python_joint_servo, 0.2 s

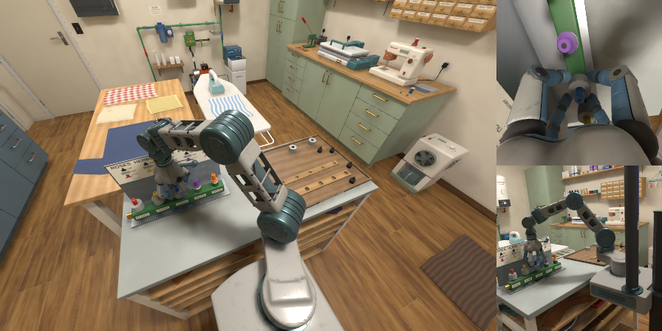R joints 20 -60 29 88 -1 64 -82, 541 223 97, -1 0 -100, -55 83 0, 48, tips 0 -33 157, 33 0 157, 0 33 157, -33 0 158. Torso joints 590. Base. Head -23 46. Camera 14 132 703, 64 -27 -72, -39 -92 0
arm.servo_j([0.346, -1.050, 0.500, 1.534, -0.012, 1.112, -1.439])
arm.gripper.move(0.048)
arm.move_thumb(0.000, -0.033, 0.157)
arm.move_index(0.033, 0.000, 0.157)
arm.move_middle(0.000, 0.033, 0.157)
arm.move_ring(-0.033, 0.000, 0.158)
torso.move(0.590)
base.move(0.000, 0.000, 0.000)
head.move(-0.400, 0.799)

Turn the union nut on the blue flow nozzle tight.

arm.servo_j([0.366, -1.083, 0.508, 1.523, 0.010, 1.113, -1.951])
arm.gripper.move(0.042)
arm.move_thumb(0.000, -0.028, 0.157)
arm.move_index(0.028, 0.000, 0.157)
arm.move_middle(0.000, 0.028, 0.157)
arm.move_ring(-0.027, 0.000, 0.158)
